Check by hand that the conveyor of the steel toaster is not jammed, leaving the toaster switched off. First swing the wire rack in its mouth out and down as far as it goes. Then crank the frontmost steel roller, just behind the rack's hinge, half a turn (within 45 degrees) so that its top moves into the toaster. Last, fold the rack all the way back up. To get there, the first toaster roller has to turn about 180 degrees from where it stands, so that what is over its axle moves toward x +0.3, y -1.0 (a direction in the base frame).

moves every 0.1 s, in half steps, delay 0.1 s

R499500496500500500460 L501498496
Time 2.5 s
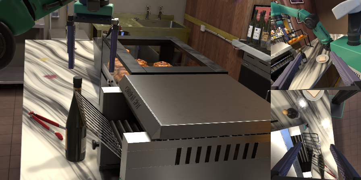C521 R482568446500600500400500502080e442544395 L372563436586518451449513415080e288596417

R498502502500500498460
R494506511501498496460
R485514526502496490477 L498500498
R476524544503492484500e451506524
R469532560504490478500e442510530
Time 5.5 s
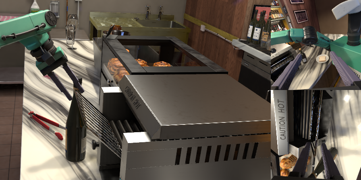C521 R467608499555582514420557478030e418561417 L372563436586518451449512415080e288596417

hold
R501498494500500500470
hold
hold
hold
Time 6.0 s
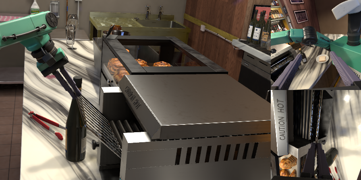C521 R467608499555582514420557478005e418561417 L372563436586518451449513415080e288596417

R501502496
R493508495499500504500
R485520493499500508500
R473536489498500512500
R466552488497500516500
R466560488495500517500
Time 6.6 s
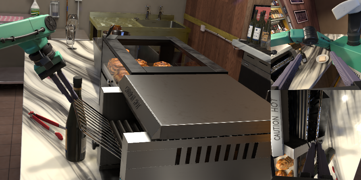C521 R464612498551585514418553478005e417561417 L372563436586518451449513415080e288596417

R470566489495500519500e511504508
R477568492495500519500
R485566493495500519500
R491556494497500516500
R495544495498500512500
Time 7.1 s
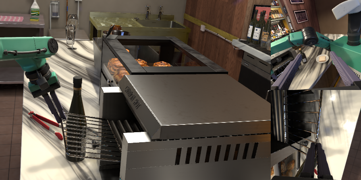C521 R456631495536593510410537476005e418563418 L372562436586518451449513415080e288596417

R498532498499502508500
R500520498499500506500
R500508498499500504500
hold
hold
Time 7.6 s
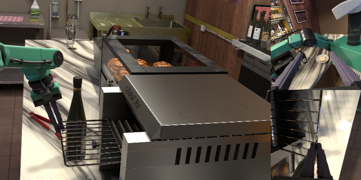C521 R456636495532594508409533476005e420564420 L371562436586518452449513415080e288596417

R500508498500500502521
hold
hold
hold
hold
hold
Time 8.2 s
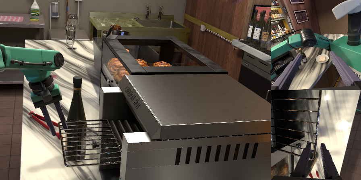C521 R455638496531595508408532475026e420564420 L372563437586518451449512415080e288596417

R499492494
R497484493
R497474493500500498500
R505456497501500496500
R521446498501500492500e509490495
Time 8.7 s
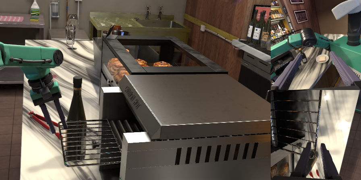C521 R455635495531595508409532475026e419563419 L372562436586518452449513415080e288596417

R557462502504500487500
R590484508505500483474
R604500508505500483500
R606506511505500481500
R604508510505500481500
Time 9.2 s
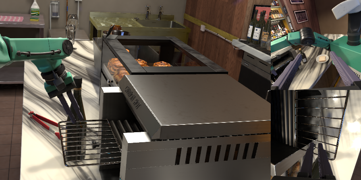C521 R471627497542590511413544477000e424563420 L371563436586518452449513415080e288596417

R600508509505500481500
R586508507505500483500
R568512506504500487500
R542518503503500492500
R524522500
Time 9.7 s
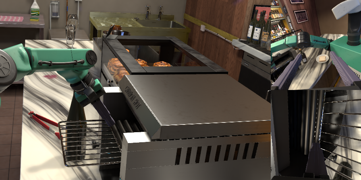C521 R497631500556582514421558479000e432569425 L372563436586518452449513415080e288596417

R512520500e498522510
R508514499500500498500
R502506498
hold
hold
